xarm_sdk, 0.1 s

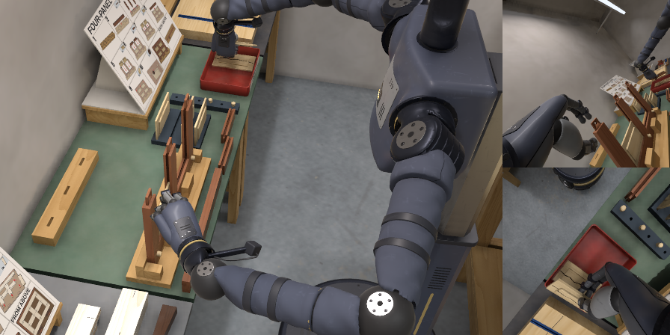R 509 -642 925, -7 -86 -50, 4 50 -87, 1, tips 15 37 124, 24 53 126, 6 54 125, -10 43 56, -22 42 51. L 537 258 1113, 39 -60 -70, -38 58 -72, 35, tips 15 -22 125, 24 -72 126, 6 -72 125, -9 -40 66, -21 -39 60. Camera 353 1106 2125, 3 -71 -71, -99 -9 5
right.set_servo_cartesian([508.7, -642.1, 924.9, -119.9, 0.0, 175.5])
right.set_gripper_position(12)
right.move_thumb(15.2, 37.0, 124.1)
right.move_index(24.1, 53.0, 125.5)
right.move_middle(6.0, 53.9, 124.8)
right.move_ring(-9.9, 42.8, 55.6)
right.move_little(-21.7, 41.5, 50.7)
left.set_servo_cartesian([537.3, 257.5, 1113.2, -134.1, 0.0, -147.0])
left.set_gripper_position(309)
left.move_thumb(14.7, -21.9, 124.6)
left.move_index(23.7, -71.9, 125.9)
left.move_middle(6.4, -71.8, 125.4)
left.move_ring(-9.5, -40.0, 65.7)
left.move_little(-21.3, -38.7, 59.5)

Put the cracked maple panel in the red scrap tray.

right.set_servo_cartesian([508.6, -641.5, 921.2, -119.6, 0.5, 175.8])
right.set_gripper_position(0)
right.move_thumb(16.2, 48.1, 120.0)
right.move_index(22.8, 46.9, 122.9)
right.move_middle(5.6, 49.9, 122.8)
right.move_ring(-10.0, 43.0, 55.2)
right.move_little(-21.3, 41.5, 50.8)
left.set_servo_cartesian([537.3, 257.9, 1113.2, -134.1, 0.0, -147.0])
left.move_thumb(14.9, -21.5, 124.7)
left.move_index(23.6, -71.1, 126.1)
left.move_middle(6.3, -71.3, 125.3)
left.move_ring(-9.5, -40.0, 65.9)
left.move_little(-21.2, -38.7, 59.5)
